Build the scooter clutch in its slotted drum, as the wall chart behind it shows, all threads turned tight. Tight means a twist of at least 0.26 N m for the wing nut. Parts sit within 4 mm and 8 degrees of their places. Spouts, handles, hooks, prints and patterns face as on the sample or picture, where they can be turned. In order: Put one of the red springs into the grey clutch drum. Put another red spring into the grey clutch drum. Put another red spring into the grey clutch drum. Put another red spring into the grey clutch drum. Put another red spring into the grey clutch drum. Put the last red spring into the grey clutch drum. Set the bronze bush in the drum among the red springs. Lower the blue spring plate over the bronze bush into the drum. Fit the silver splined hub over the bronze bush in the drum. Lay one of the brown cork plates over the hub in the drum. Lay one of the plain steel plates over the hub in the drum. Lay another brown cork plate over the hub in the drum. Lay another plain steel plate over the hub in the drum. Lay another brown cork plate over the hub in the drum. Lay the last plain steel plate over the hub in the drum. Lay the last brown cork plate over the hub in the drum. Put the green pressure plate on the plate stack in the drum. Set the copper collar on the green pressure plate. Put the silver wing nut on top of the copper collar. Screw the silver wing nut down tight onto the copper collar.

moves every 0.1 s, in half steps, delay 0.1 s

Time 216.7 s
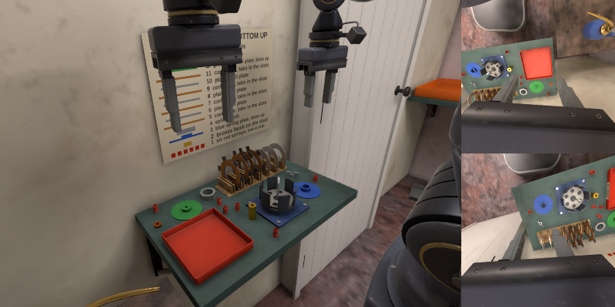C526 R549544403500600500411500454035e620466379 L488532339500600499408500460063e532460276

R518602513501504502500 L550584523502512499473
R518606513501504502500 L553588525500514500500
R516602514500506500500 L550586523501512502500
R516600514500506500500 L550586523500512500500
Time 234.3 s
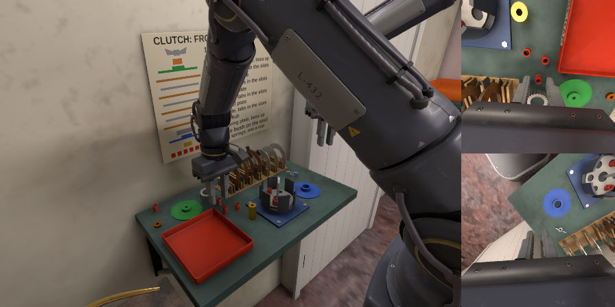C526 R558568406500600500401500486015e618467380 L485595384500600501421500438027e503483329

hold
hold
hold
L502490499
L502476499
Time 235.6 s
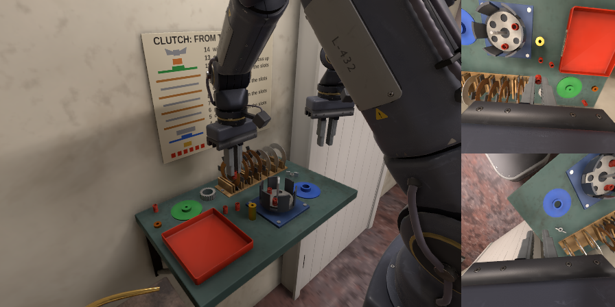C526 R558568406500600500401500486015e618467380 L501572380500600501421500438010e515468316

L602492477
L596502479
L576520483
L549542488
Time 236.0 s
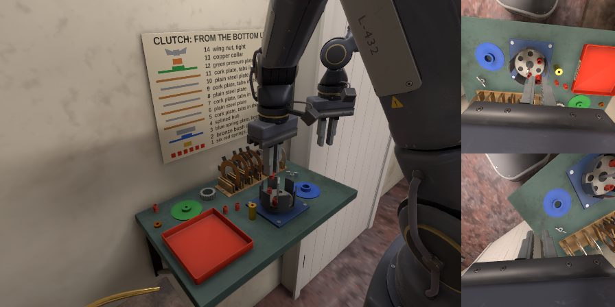C526 R558568406500600500401500486015e618467380 L522572375500600501421500438010e521464314

L523556493
L507560496
L501550498
L501530498
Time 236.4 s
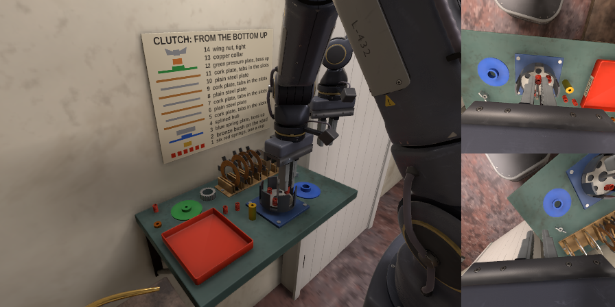C526 R558568406500600500401500486015e618467380 L526584374500600500421500438010e520468322

L502512499
L502504499500500500500
hold
hold
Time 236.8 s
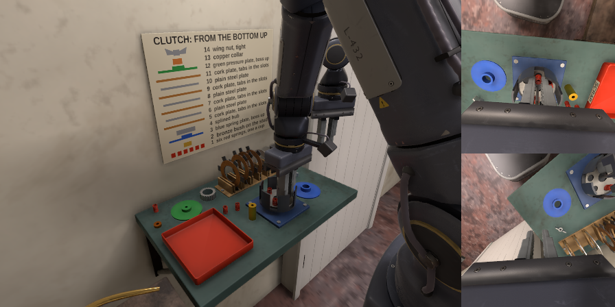C526 R558568406500600500401500486015e618467380 L526587374500600500421500438010e520468324

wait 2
L501500498
L501506498
L501510498
hold
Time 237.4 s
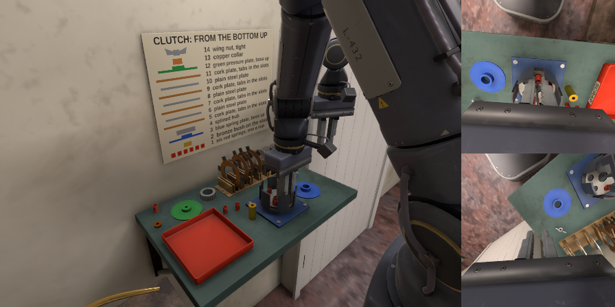C526 R558568406500600500401500486015e618467380 L526588374500600500421500438010e520469324

L502502499
hold
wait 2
L500500500500500500510
L500500500500500500505
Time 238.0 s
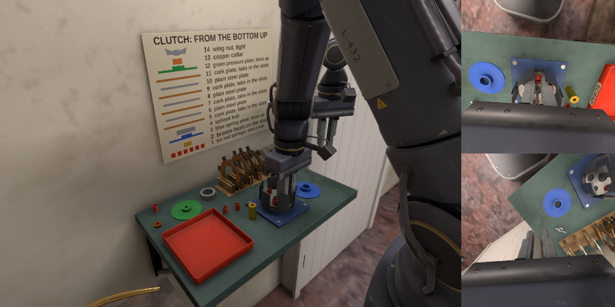C526 R558568406500600500401500486015e618467380 L526589374500600500421500438010e520469325

hold
hold
hold
hold
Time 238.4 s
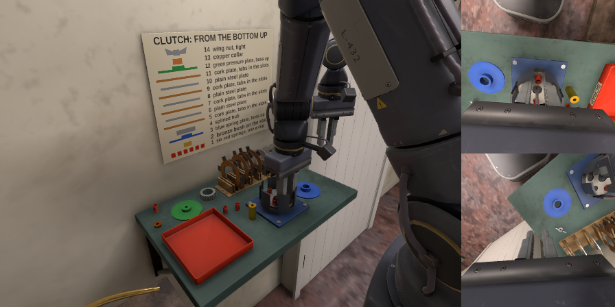C526 R558568406500600500401500486015e618467380 L526589374500600500421500438015e520469325

L501496498
L501486498
L502470499
L502446499
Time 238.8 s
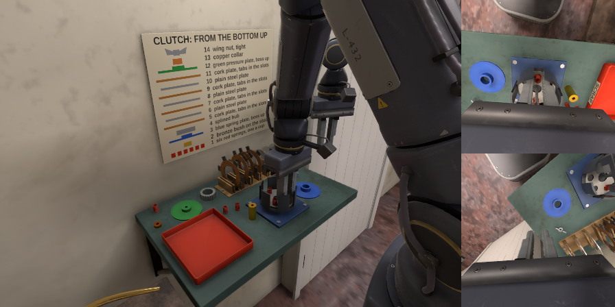C526 R558568406500600500401500486015e618467380 L526586374500600500421500438015e520468323

L499426498500498500513
L489420499500490500500
L477426500500480500500
L464446504500470500500
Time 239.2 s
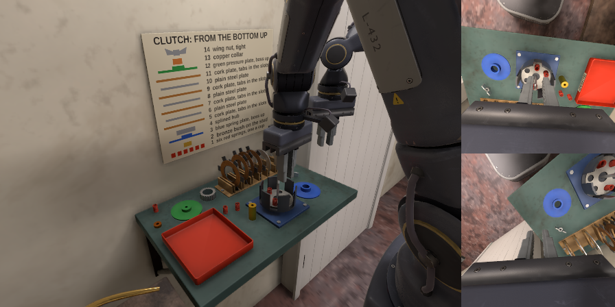C526 R558568406500600500401500486015e618467380 L524570374500600501426501433028e522464312

L457468504500466500500
L455486504498464501500
L455496502498464501500
L455506502500464500500
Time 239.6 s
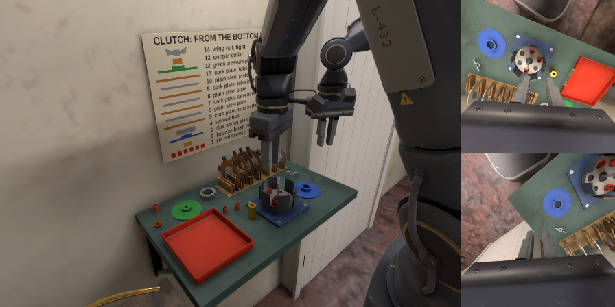C526 R558568406500600500401500486015e618467380 L514566375500600500446500416028e521464311

L455516504500464500500
L455530504500464500500
L457542504501466502500
L457550502501466502500e476522532
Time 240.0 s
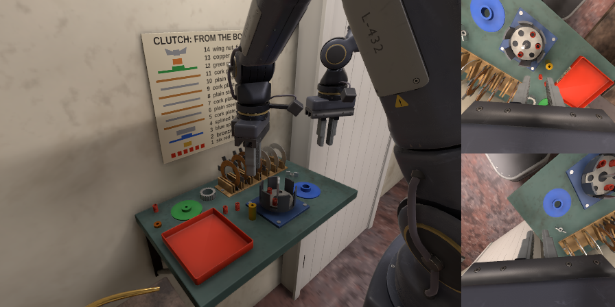C526 R558568406500600500401500486015e618467380 L504572376500600500469500405028e519466316

L459552503501466502500
L470552502500474500500
L484548501500486500500
L494534500
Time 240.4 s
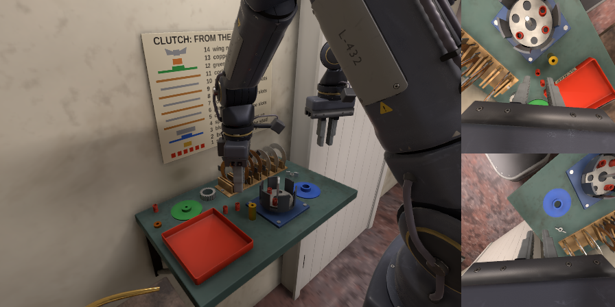C526 R558568406500600500401500486015e618467380 L497584377500600499488499401028e514471323

L500518500
hold
hold
hold
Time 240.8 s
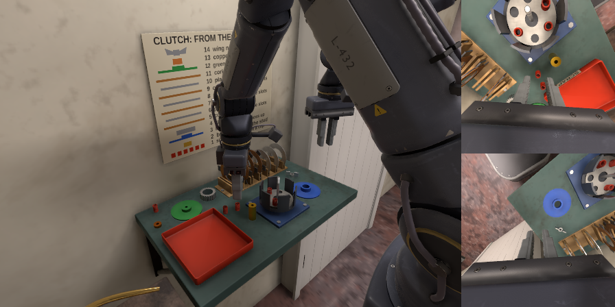C526 R558568406500600500401500486015e618467380 L497586377500600500488500401028e514472324

L502510499
L502524499
L501530498
L501528498
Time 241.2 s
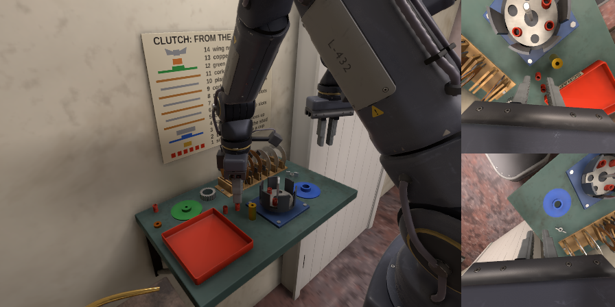C526 R558568406500600500401500486015e618467380 L497590377500600500488500401028e513473326

L501524498
L502518499
hold
L502500499
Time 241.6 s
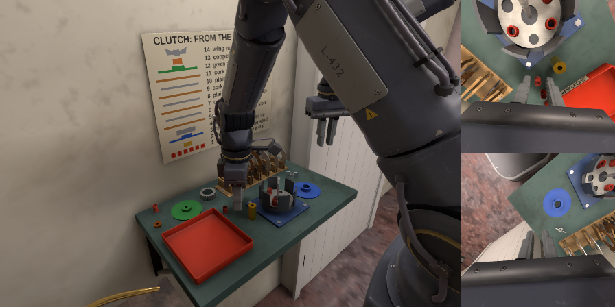C526 R558568406500600500401500486015e618467380 L497595377500600499488500401028e512476329

hold
L502498499502500501472
hold
L501498498500500500500
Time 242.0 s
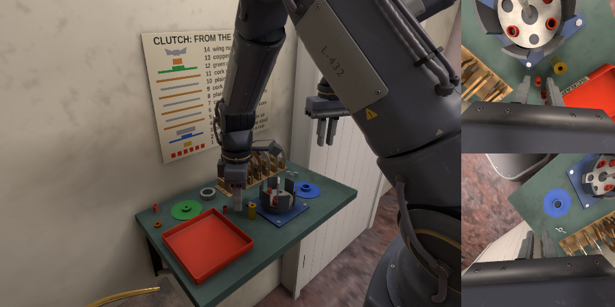C526 R558568406500600500401500486015e618467380 L497595377500600501488501401028e512475329

hold
hold
hold
hold
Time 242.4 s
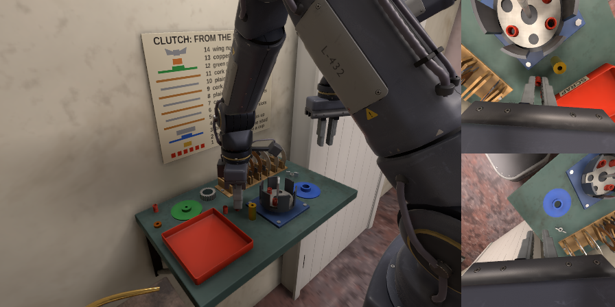C526 R558568406500600500401500486015e618467380 L497595377500600500488500401010e512475329

hold
L502492499
L504480499500498500500
L513462501500496500500
L527444501500490500500
L542428501500484500500
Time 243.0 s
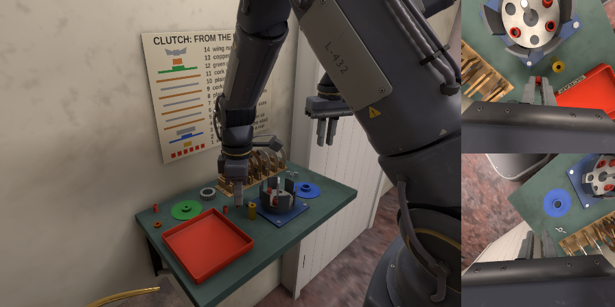C526 R558568406500600500401500486015e618467380 L499589377500600500491500400010e515472325

L552420502500480500500
L559422502500476500500
L559434502500476500500
L549462503500480500500
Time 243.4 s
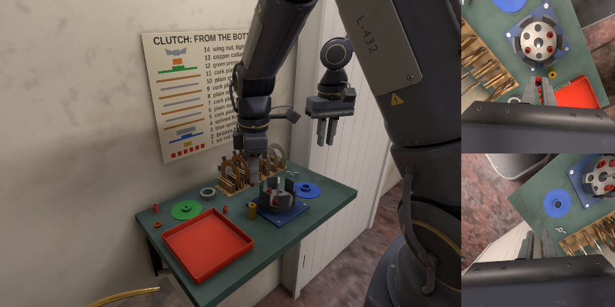C526 R558568406500600500401500486015e618467380 L508575378500600501504501400010e522466319

L532504501499488498500
L518536499499494498500
L508554500
L502558499
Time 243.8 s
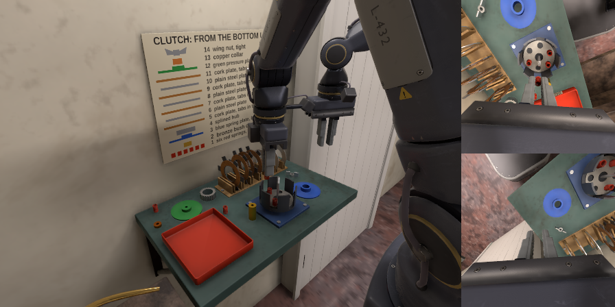C526 R558568406500600500401500486015e618467380 L516575378500600500514500401010e524465321

L501556498
L501544498
L502526499
L500510500
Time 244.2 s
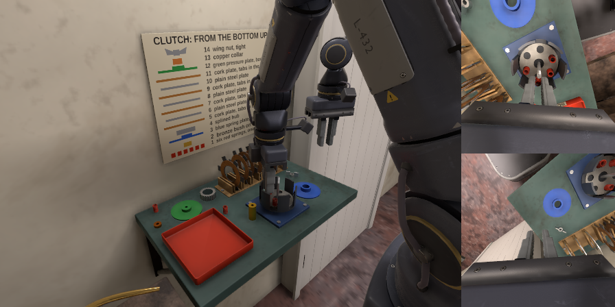C526 R558568406500600500401500486015e618467380 L516585378500600500514500401010e523468326

hold
hold
hold
L502506499
L501512498
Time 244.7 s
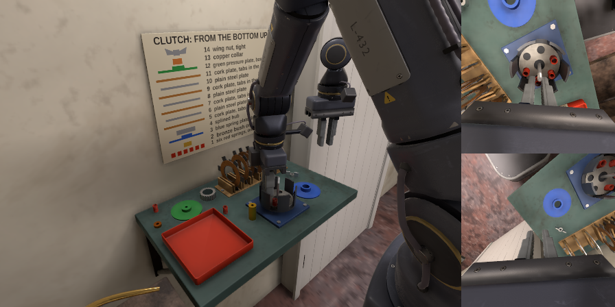C526 R558568406500600500401500486015e618467380 L516587378500600500514500401010e523469327

L499508498
hold
hold
hold
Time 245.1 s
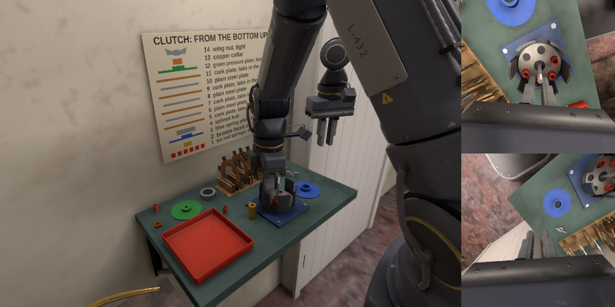C526 R558568406500600500401500486015e618467380 L516589378500600500514500401010e523469329

L502500499
L502500499500500500510
L502500499500500500505
hold
L501500498
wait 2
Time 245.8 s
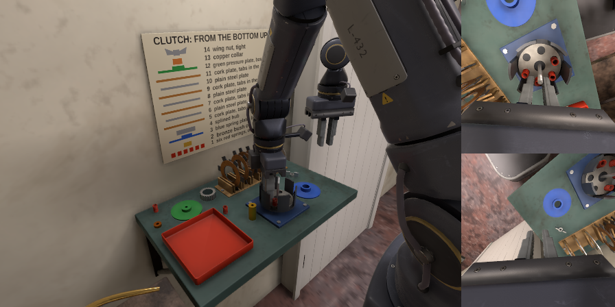C526 R558568406500600500401500486015e618467380 L516589378500600500514500401015e523469329

L502496499
L502484499
L502468499
L498444499500496500500
L491428496500492500513
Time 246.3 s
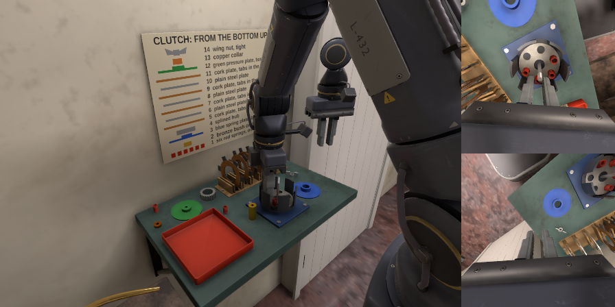C526 R558568406500600500401500486015e618467380 L516584378500600500515500401015e524467324

L469432494501482502500
L449452489500472500500
L437478489500466500500
L435502489498464501500e480510502
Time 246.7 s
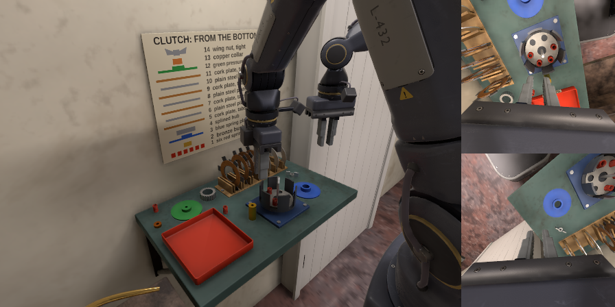C526 R558568406500600500401500486015e618467380 L508572377500600501530501405028e523464317

L437532489498464501500
L438554488500466500500
L445558491501468502500
L456548492501474502500
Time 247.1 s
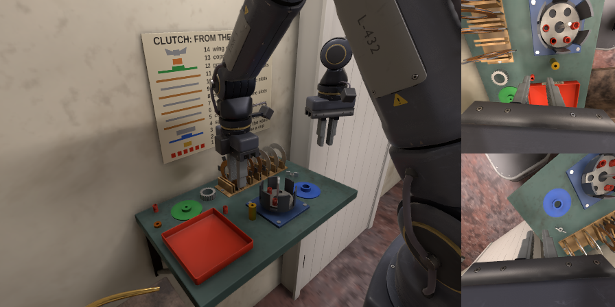C526 R558568406500600500401500486015e619467380 L496578375500600500551500414028e519468321

L474530495500484500500
L489514497
L498504499501498502500
hold
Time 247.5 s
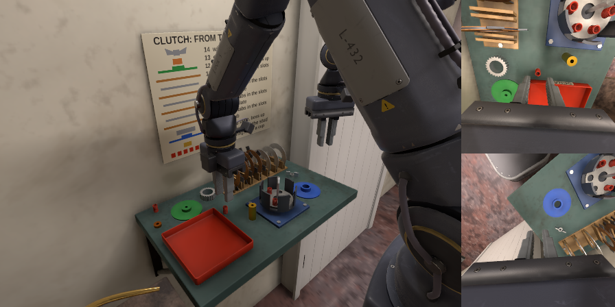C526 R558568406500600500401500486015e619467380 L489586374500600500562499422028e516472326

L502498499
hold
R503500497 L502500499
R509500489 L502512499
R517498479 L501524498
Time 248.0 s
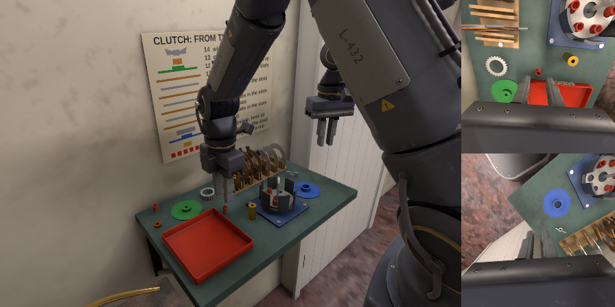C526 R558568406500600500401500486015e619467380 L489586374500600500562500422028e516472326

R529498465 L501530498
R542498449 L504528499
R554498435 L502522499
R559498429 L502516499502500499472
